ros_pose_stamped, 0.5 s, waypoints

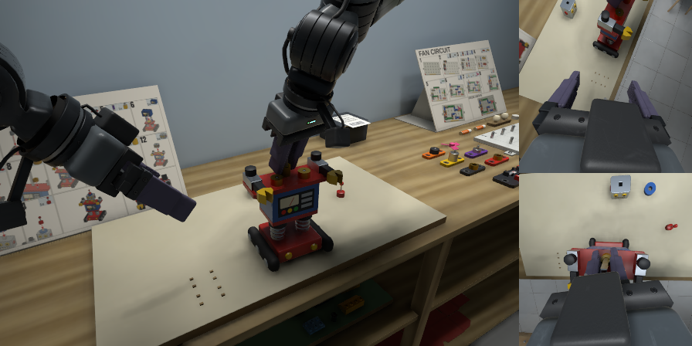R 240 30 188, 37 13 -92, 33 -94 0, 20. L 146 227 225, 26 -58 -77, -91 -41 0, 90. Base. Camera -219 195 430, 85 -23 -47, -28 -96 -4
right_pose: {position: {x: 0.2400, y: 0.0298, z: 0.1885}, orientation: {x: -0.966, y: -0.164, z: -0.196, w: 0.034}}
right_gripper: {position: 0.0199}
left_pose: {position: {x: 0.1458, y: 0.2269, z: 0.2253}, orientation: {x: 0.792, y: -0.509, z: 0.284, w: 0.184}}
left_gripper: {position: 0.0901}
base: {forward: 0.0000, left: 0.0000, turn_left: 0.000}

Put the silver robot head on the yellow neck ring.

right_gripper: {position: 0.0349}
left_pose: {position: {x: 0.1454, y: 0.2269, z: 0.2254}, orientation: {x: 0.792, y: -0.509, z: 0.284, w: 0.184}}
base: {forward: 0.0000, left: -0.0001, turn_left: 0.000}
